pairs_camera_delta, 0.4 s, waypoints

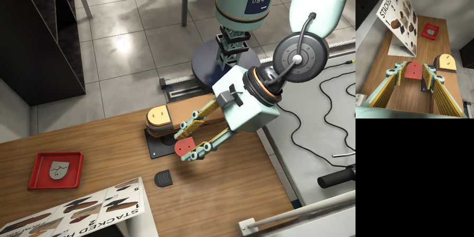R 26 68 637, -59 53 61, -29 -84 46, 52. Camera 1555, 1 -48 -88

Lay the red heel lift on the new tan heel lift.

position x=-46 y=-82 z=-28 rotation rx=+0.5 ry=+0.2 rz=+0.5 grip=-9
